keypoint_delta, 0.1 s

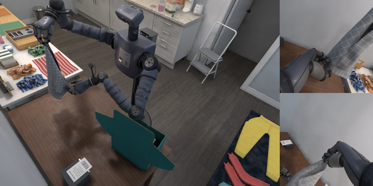R -443 496 805, -10 94 -33, -28 -34 -90, 0, tips 15 45 124, 22 51 126, 5 51 125, -13 47 122, -28 50 110. L -374 789 805, -83 43 35, 40 2 92, 29, tips 15 -25 124, 21 -69 125, 4 -69 125, -12 -70 121, -28 -72 109. Base. Camera 1057, 8 71 70, 99 -11 0

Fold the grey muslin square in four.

R500500502501501504499498495t503527486i498482492m500492496r500500500l500500500 L500499501502501505498501497t500500500i500500499m500500499r500500500l500500500 B500500500
